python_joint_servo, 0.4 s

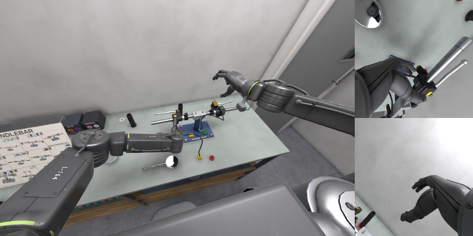R joints 86 94 -89 136 21 -28 70, 493 -289 439, 62 17 -77, 74 20 64, 65, tips 13 0 105, 20 78 105, 5 78 105, -8 34 55, -18 33 50. L joints 66 3 -110 86 8 -65 -79, 538 -108 176, 96 -27 -1, 2 3 100, 60, tips 12 -3 104, 20 -76 105, 5 -76 105, -8 -35 56, -18 -32 50. Torso joints 929. Base. Head -14 50. Camera 129 -21 735, 62 -15 -77, -24 -97 0
right.servo_j([1.499, 1.649, -1.557, 2.372, 0.374, -0.492, 1.224])
right.gripper.move(0.065)
right.move_thumb(0.013, 0.000, 0.105)
right.move_index(0.020, 0.078, 0.105)
right.move_middle(0.005, 0.078, 0.105)
right.move_ring(-0.008, 0.034, 0.055)
right.move_little(-0.018, 0.033, 0.050)
left.servo_j([1.152, 0.056, -1.923, 1.504, 0.148, -1.142, -1.377])
left.gripper.move(0.060)
left.move_thumb(0.012, -0.003, 0.104)
left.move_index(0.020, -0.076, 0.105)
left.move_middle(0.005, -0.076, 0.105)
left.move_ring(-0.008, -0.035, 0.056)
left.move_little(-0.018, -0.032, 0.050)
torso.move(0.929)
base.move(0.000, 0.000, 0.000)
head.move(-0.238, 0.872)

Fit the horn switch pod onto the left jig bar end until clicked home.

right.servo_j([1.498, 1.648, -1.557, 2.369, 0.375, -0.492, 1.224])
right.move_thumb(0.012, 0.000, 0.105)
right.move_ring(-0.008, 0.033, 0.055)
right.move_little(-0.017, 0.033, 0.049)
left.servo_j([1.146, 0.066, -1.928, 1.541, 0.133, -1.172, -1.366])
left.move_thumb(0.013, -0.003, 0.104)
left.move_middle(0.006, -0.077, 0.105)
left.move_little(-0.018, -0.033, 0.050)
